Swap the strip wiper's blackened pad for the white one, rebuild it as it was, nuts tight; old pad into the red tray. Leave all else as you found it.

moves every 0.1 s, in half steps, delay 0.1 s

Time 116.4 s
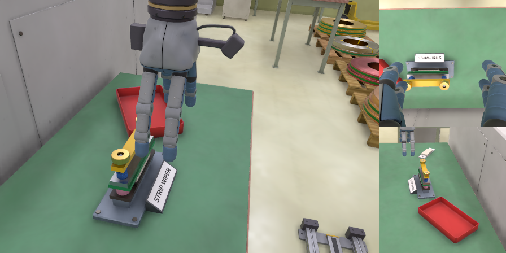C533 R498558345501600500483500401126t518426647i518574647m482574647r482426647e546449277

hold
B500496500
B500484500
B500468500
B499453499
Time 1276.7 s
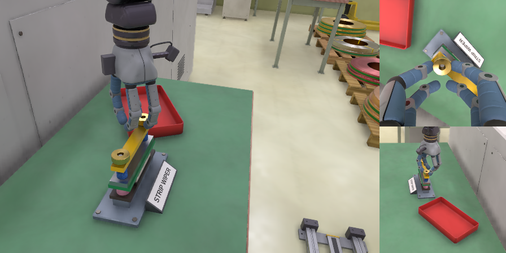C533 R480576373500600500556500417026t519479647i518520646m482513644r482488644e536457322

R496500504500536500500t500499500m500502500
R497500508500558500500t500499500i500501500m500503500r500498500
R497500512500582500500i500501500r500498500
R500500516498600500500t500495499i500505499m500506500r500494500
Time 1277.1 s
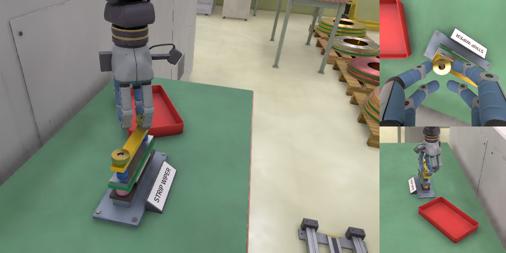C533 R479576375500600500521500402029t519477647i518522646m482515644r482486644e535457323

R500500516498606500500t500494499i500507500m500511501r500489501
R502500516498606500500t500496500i500506500m500511502r500489502
R506500515500606498500i500503501r500491502
R510500515500608498500m500505501
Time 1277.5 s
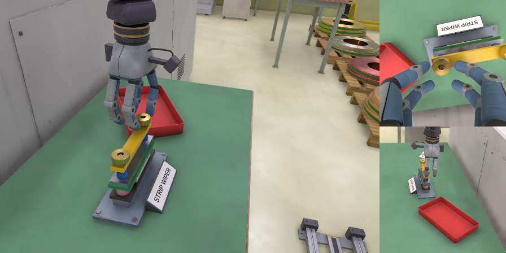C533 R479576378500600500449500414040t519472647i518528646m482525646r482475646e535458325

R511500511500608500500
R513500509500608500500
R515500506498606500500r500499500
R517502504498606500500
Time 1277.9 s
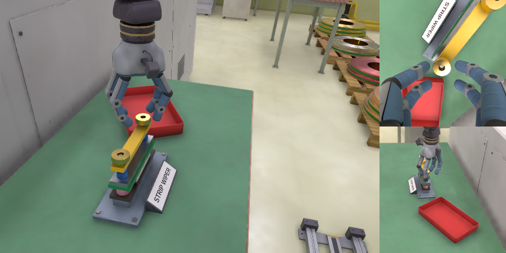C533 R482576380500600500404500472040t519472647i518528647m482528646r482473647e536458326

R518500500500608500500m500500501
R516500498500608500500
R516500496500608500500
R513500492498606500500
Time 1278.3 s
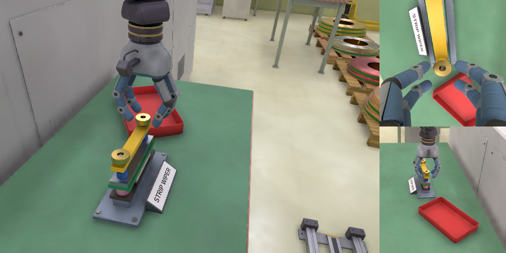C533 R485576380500600500411500546040t519472647i518528647m482528647r482472647e538457325

R513500488498606500500
R509500487500608500500
R508500485500608500500
R505500487498584500500
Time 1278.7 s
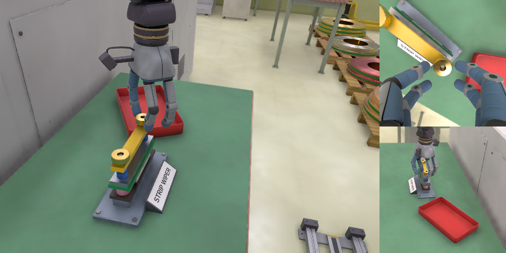C533 R487576377500600501466499594040t519472647i518528647m482528647r482472647e540456323

R503500494498544500500
hold
R500500500
hold
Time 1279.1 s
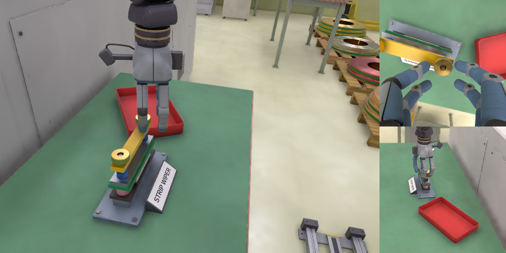C533 R488576376500600500485500599040t519472647i518528647m482528647r482472647e540455323

Rt500505500i500496500m500496500r500503500
Rt500506500i500494500m500494500r500505500
Rt500506500
Rt500506500i500494500m500494500r500505500
Ri500495500m500495500r500505500
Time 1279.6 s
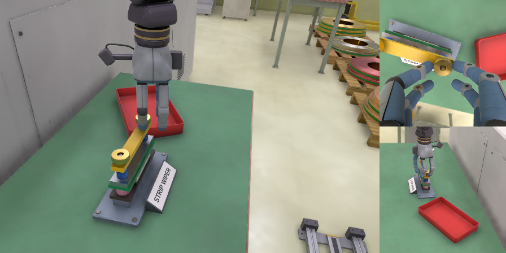C533 R488576376500600500485500599029t519478647i518523647m482523647r482476647e540455323

Ri500499500r500505500
Rt500504498i500494498m500496498r500504499
Rt500508497i500488496m500491496r500508497
R500500500500496500500t500511496i500484494m500488495r500511496
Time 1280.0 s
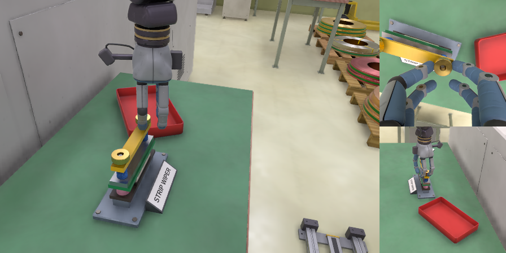C533 R488576376500600500485500599025t519480647i518522647m482516645r482483646e540455323

R500500502500486500500t500511496i500484494m500489496r500510496
R498500504500468500500t500511496i500483494r500507497
R497500508502450500500t500510496i500485495m500498499r500502499
R495498511502428500500t499508497i500487496m500502501r500498501
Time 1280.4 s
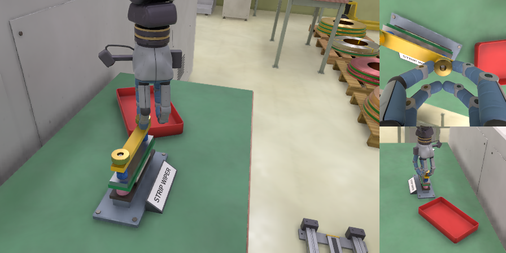C533 R488576377500600500470500596024t519481647i518521647m482506642r482492642e540456323

R493498513500408500500t499507498i500489497m500504502r500496502
R491500513500394500500t499506498i500491497m500505502r500495502
R487500512500390500500
R485500508502390500500t499506498i500492497m500503501r500497501
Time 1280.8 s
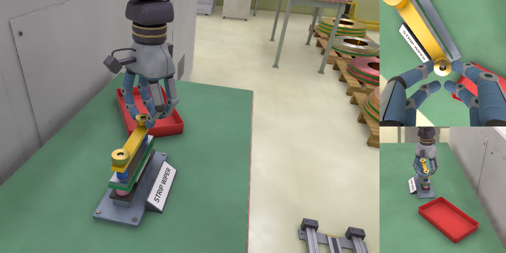C533 R485576379500600500414500550024t519480647i518521647m482511644r482487644e538457325

R485500506502390502500
R484500502502390502500t499508497i500491497m500499500r500501500
R482500500502390500500t499510496i501487496m500496498r500504498
R482500498502390500500t499512496i501486496m500494498r500506498
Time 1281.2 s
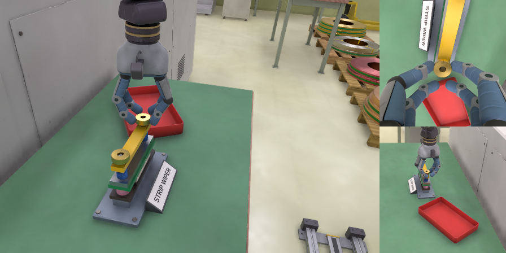C533 R482576380500600500403500477024t519480647i518521646m482511644r482487644e537458326

R483500492500390500500t499510497i501488497m500497499r500503499
R485498492500390502500t499512496i501486496m500497499r500503499
R487500489500390500500
R490500485502390500500t499511496i501488496m500501500r500499500
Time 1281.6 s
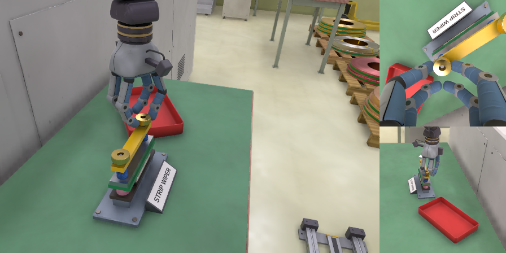C533 R480576379500600500438500421024t519480647i518520646m482507642r482491643e536458325

R490500485502388502500t499509497i501490497m500502501r500497501
R498498482500388502500t499507498i501493498m500505502r500494502
R502500482500390500500i501492498r500496502
R502500484500400500500t500508497i501491497m500502500r500498500
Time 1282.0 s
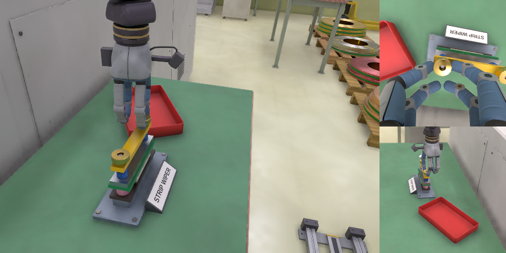C533 R479576375500600500520500402025t519480647i518520647m482510644r482487644e536457323

R503500488500420500500t500509497i501491497r500501500
R503500492500446500500i501490496m500498499r500502499
R501500494500474500500t499512496i501486496m500496499r500504499
R502500498t499513495i501485495m500495498r500505498
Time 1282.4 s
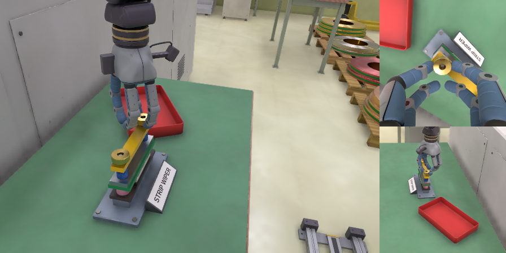C533 R480576373500600500557500418024t519480647i518520646m482510643r482488644e536457322

Ri501486495
Rt499512496i501487495m500498499r500502499
R500500500500504500500t500506498i500493498m500500501r500499500
R500500500500510500500t501500500i500500501m500501501r500499501
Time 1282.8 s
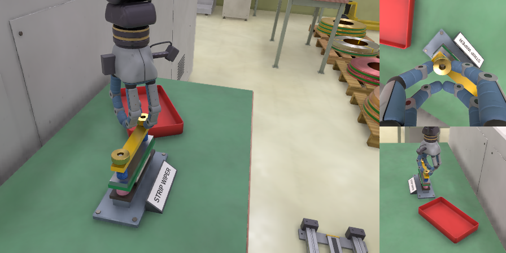C533 R480576373500600500558500418024t519480647i518520646m482507642r482491642e536457322

R498500502500520500500t500499500i500501500m500502501r500498501
R496500504500534500500m500502500
R497500508500560500500t499500500i500501500m500502500r500498500
R498500514500588500500t500499500i500501500m500502500r500497500
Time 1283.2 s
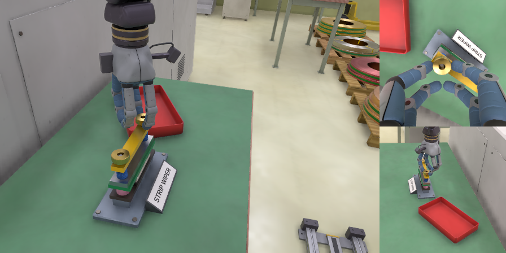C533 R479576374500600500536500407028t519477647i518522647m482508642r482490643e536457323

R500500516498608500500t500496500i500505500m500506501r500494501
R500500518498614500500t500492499i500507499m500515502r500487502
R504500518500616500500t500495499i500506500m500516503r500487503
R508502515500616498500i500503500m500513503r500489503
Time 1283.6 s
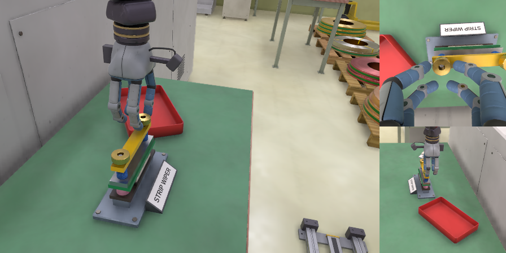C533 R479576378500600500460500408040t519471647i518527646m482520644r482479645e535458325

R512500513498616500500t500501500r500493502
R514500513498616500500m500504501
R515500508500616500500
R517502504500616498500
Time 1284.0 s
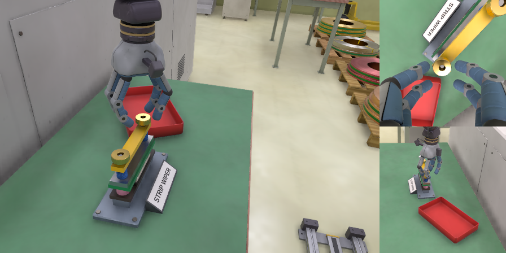C533 R482576380500600500406500466040t519472646i518528647m482527646r482473647e536458326

R518500502498616500500r500499500
R518500500498616500500
R517500494500616500500
R515500490500616500500
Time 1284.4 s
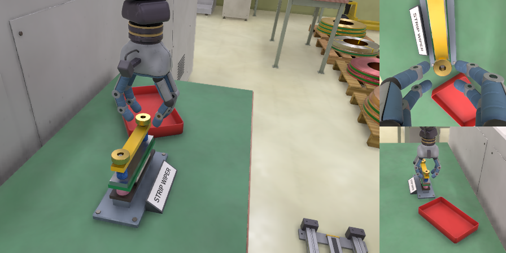C533 R485576380500600500411500545040t519472646i518528647m482528646r482472647e538457325

R513500488498616500500
R509500487498616500500
R506500485498616498500
R504500481500616500500
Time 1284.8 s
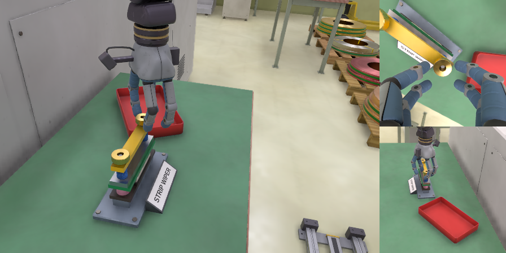C533 R487576377500600500471500596040t519472646i518528647m482528646r482472647e540456323

R502500482500616500500
R498500482500616500500
R492500485498616500500
R490500485498616500500
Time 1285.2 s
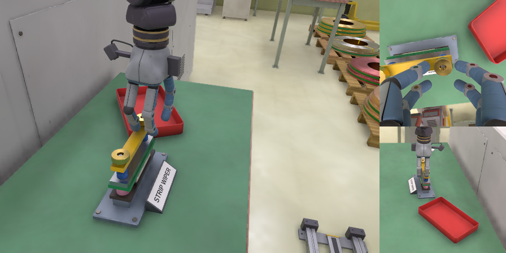C533 R487576374500600500550500587040t519472646i518528647m482528646r482472647e540455321

R488500487498616500500
R485500492498616500500
R483500494498616500500
R483500496500616498500
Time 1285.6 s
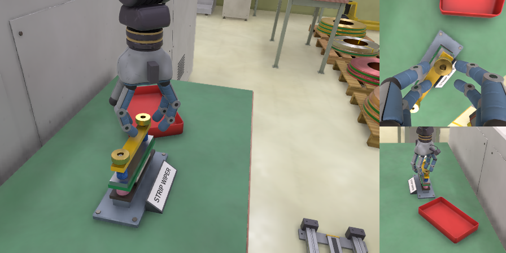C533 R484576372499600500597501524040t519472646i518528647m482528646r482472647e539455321

R482500500500616498500
R482502504498616500500
R487500506498592500500
R494500503500548500500
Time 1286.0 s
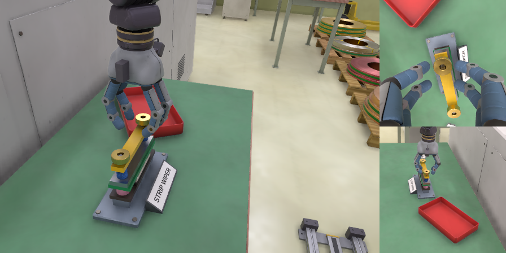C533 R481576372500600500587500450040t519472646i518528647m482528646r482472647e537456322

R498500500500514500500
hold
hold
Rt500503500i500497500m500497500r500504500
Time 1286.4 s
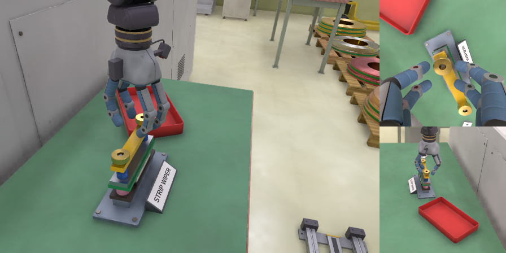C533 R481576372500600500583500445040t519472646i518528647m482527646r482472647e537456322

Rt500507500i500495500m500496500r500505500
Rt500505500m500496500r500505500
Rt500505500i500495500m500496500r500505500
Rt500505500i500495500m500496500r500505500
Rt500504500i500495500m500496500r500505500
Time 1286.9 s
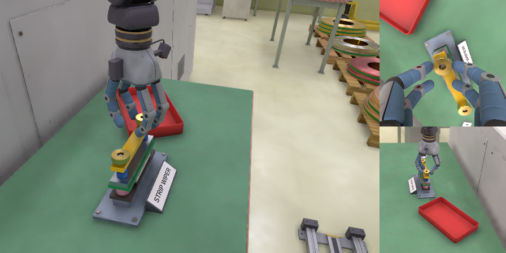C533 R481576372500600500583500445029t519478647i518523647m482524646r482477647e537456322

Rt500499500i500499500m500496500
Rt500504498i500493498m500495499r500505498
Rt500509497i500487496m500490497r500510496
Rt500513496i500483494m500486495r500514494
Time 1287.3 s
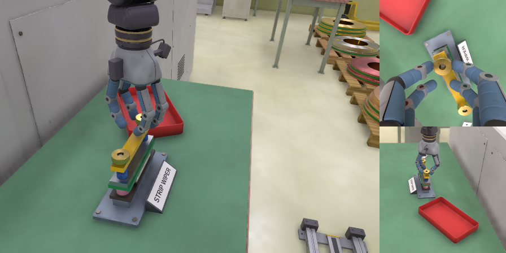C533 R481576372500600500583500445026t519479647i518521647m482518646r482483646e537456322

R500500500500496500500t500512496
R502500498500486500500t500513496i500482494m500492497r500508497
R506500497500468500500m500497499
R508500497502450500500t500511497i500484495m500499500r500501501
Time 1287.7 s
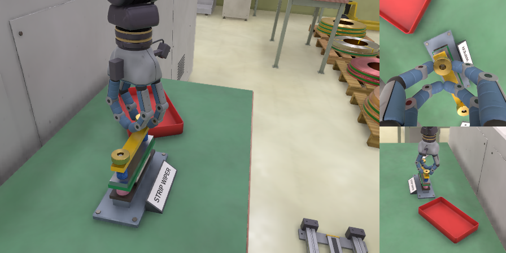C533 R481576372500600500587500450024t519480646i518520647m482507642r482494641e537456321

R512500497502426500500t500510497i500487496m500501501r500499501
R514500496500402500500t499508497i500489496m500503501r500497501
R516500500500388500500t499507498i500491498m500505502r500495502
R517500504500382500500t499505498i500493498m500506502r500494502
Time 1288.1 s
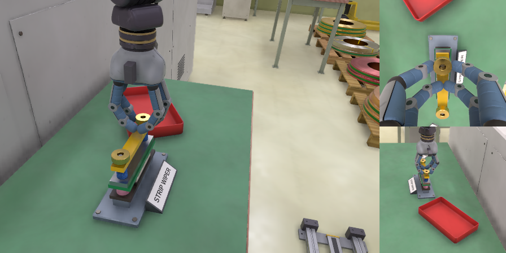C533 R483576371500600500600500504024t519480647i518521647m482509643r482492643e538455321

R517498508502382500500m500506502r500494502
R516500512502382502500t499504499i500493498
R512500513500380502500t500505498i500491497m500501500r500499500
R508500515500380500500t500508497i500487495m500495498r500505498
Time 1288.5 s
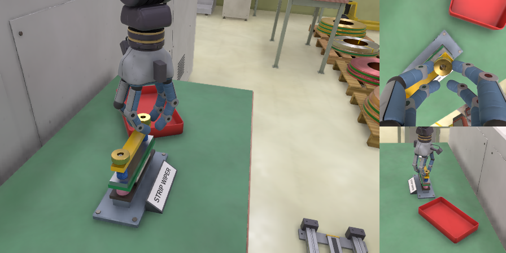C533 R487576373500600500565500576026t519480647i518522647m482515645r482486645e540455321

R506500515502382500500t500510497i500485495m500493498r500507498
R502500518502382500500
R500500518500380500500t499510497i500483494m500495498r500505498
R498500516500380500500t499509497i501486495m500499499r500501499
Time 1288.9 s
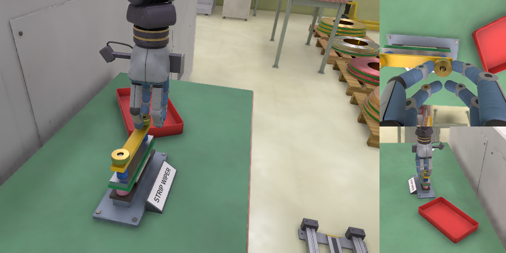C533 R487576376500600500488500599024t520481647i518521647m482509643r482493643e540456323

R494500515502382500500t499507498i501489497m500503501r500497501
R489500513502382500500t499506498i501492498m500506502r500495502
R487500512502380500500t499504498i501493498m500507502r500494502
R485500508500380500500t499504499i501494498m500506502r500494502
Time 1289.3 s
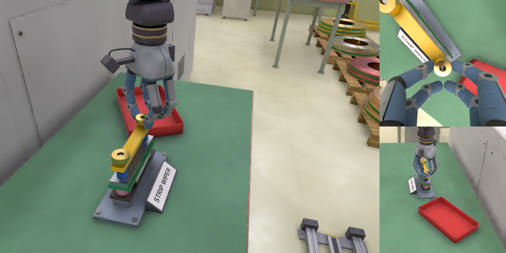C533 R486576379500600500419500559024t519480647i518521647m482512644r482490644e538457325

R485498508502380500500i501494498
R482500502500382500500t499508498i501490497m500498499r500502500
R482500498500382500500t499507498i501491497m500498499r500502499
R481500494500382500500t500506498i501492498r500502500
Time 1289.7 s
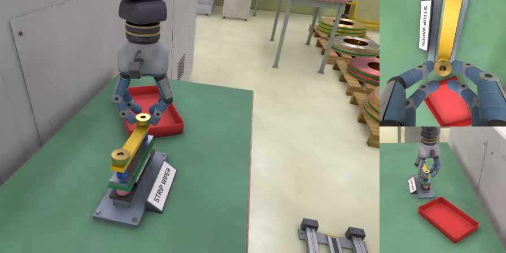C533 R482576380500600500402500480025t519480647i518521647m482515645r482487645e536458326

R485500490502380502500t500505498i501493498m500501500r500499500
R484500488502380502500t499506498i501493498
R490498483502382502500i501494499m500502501r500498501
R492498483500382500500i501493498m500500501r500499500
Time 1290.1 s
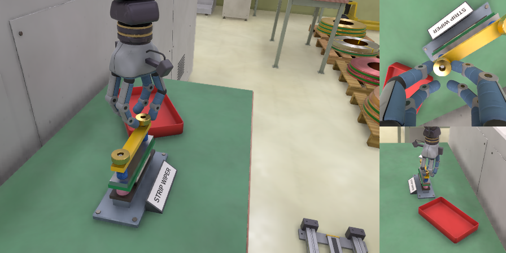C533 R480576378500600500449500414025t519479647i518520646m482515644r482487645e535458325

R496500482500382500500t500509497i501491497m500497499r500503499
R498502482500382500500t500510496i501489496m500495498r500505498
R502500484500394502500t500511496i501488496m500495498r500506498
R505500487500416500500t499507498i501493498m500501500r500499500
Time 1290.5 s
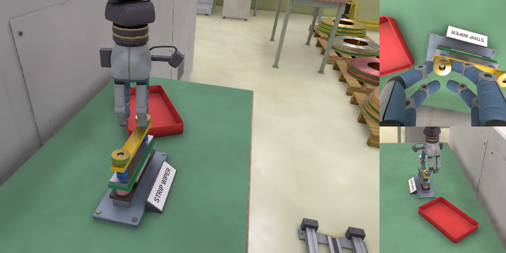C533 R479576375500600500519500402024t519479647i518520646m482513644r482489644e535458323

R503500492502444500500t499508498i501491498m500501501r500499501
R501500494t499509497i502490497m500500501r500499500
R502500498500492500500i502490497m500499500r500501500
R500500500i502490497
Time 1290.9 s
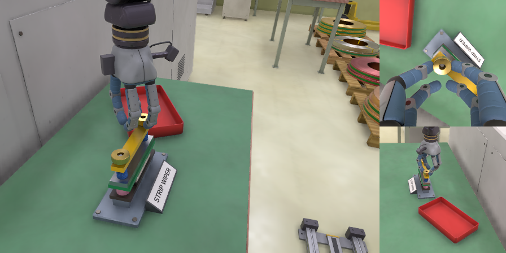C533 R480576373500600501558500418024t519479647i518520647m482512644r482489644e536457322

Ri502490497
Ri502490497
R500500500500504500500t500504499i501495499
R500500500500508500500t500499500i500499500
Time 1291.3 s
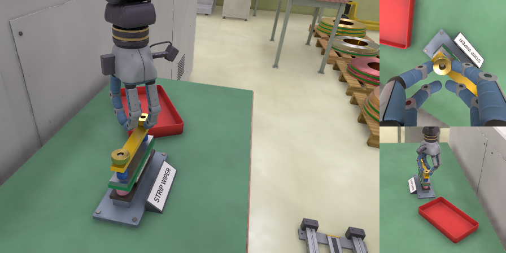C533 R479576373500600500557500418025t519479647i518520647m482511644r482491644e536457322

R498500502500520500500i500501500m500501500r500499500
R498500504500534500500r500498500
R497500508500558500500t500500499i500501500m500502500
R497500512500584500500t500499500i500501500m500502500r500498500
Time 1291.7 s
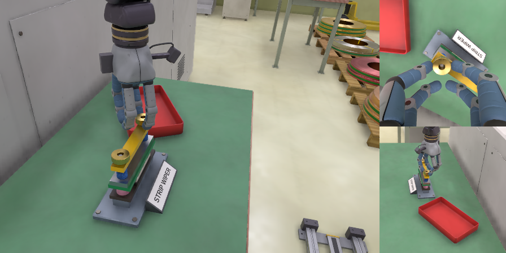C533 R479576374500600500536500407028t519477647i518521647m482512644r482489644e536457323

R498500516498600500500t500496500i500505500m500506501r500494501
R500500516498606500500t500492500i500507500m500512502r500486502
R504500516500608500500t500494500m500513502r500486502
R508500515500608500500t500498500r500489502
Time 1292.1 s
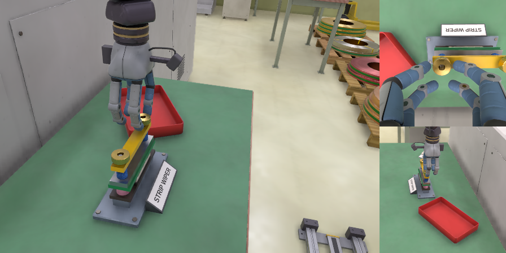C533 R479576377500600500465500406040t519471647i518527647m482522646r482479645e535458324

R510500515498608500500m500506501r500494501
R512502513498608500500
R513502509500608500500r500498501
R515500506500608500500
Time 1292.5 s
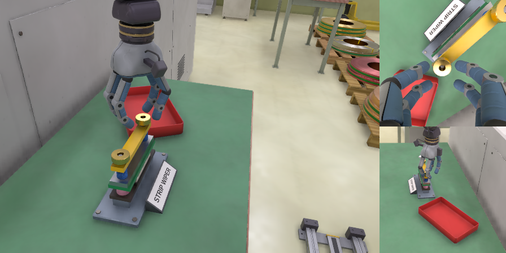C533 R481576380500600500410500456041t519471647i518528647m482527646r482473646e536458326

R516500502498608500500r500499500
R516500500498608500500
R516500498498608498500
R516500496500608498500
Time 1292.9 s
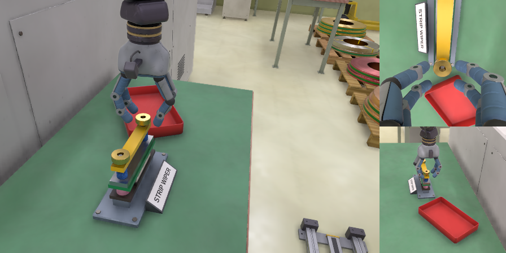C533 R485576380500600500404500530041t519471647i518528647m482527646r482472646e538457325

R513500492500608500500
R513498488500608500500
R509500487498608500500
R506502485498608500500
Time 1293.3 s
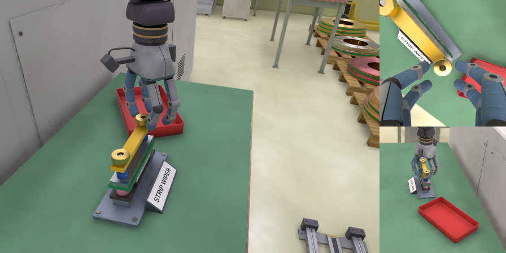C533 R487576378500600500443500582041t519471647i518528647m482527646r482472646e539456324

R505502487500584500500
R503498494500544500500
hold
R500500500
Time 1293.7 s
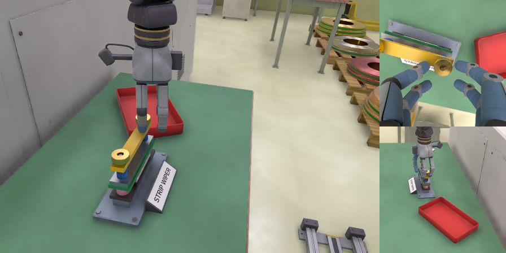C533 R488576376500600500487500599041t519471647i518528647m482527646r482472646e540455323

R500500500500500500500
hold
R500500500
Rt500505499i500496499m500497500r500503500
Rt500506499i500494499m500495500r500507500
Rt500506500i500495500r500505500
